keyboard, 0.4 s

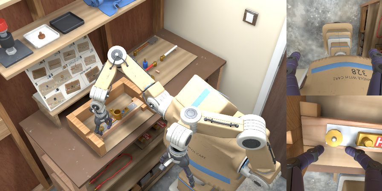R -273 1377 1009, 1 100 0, 66 0 75, 40, tips 0 -28 146, 0 29 147. L 81 1051 569, 0 100 0, -71 0 71, 126, tips 0 75 146, 0 -74 147. Base. Camera 1446, -3 74 68, 100 4 0

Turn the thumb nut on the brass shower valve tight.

R> a1 f1 q37 x5 L> a1
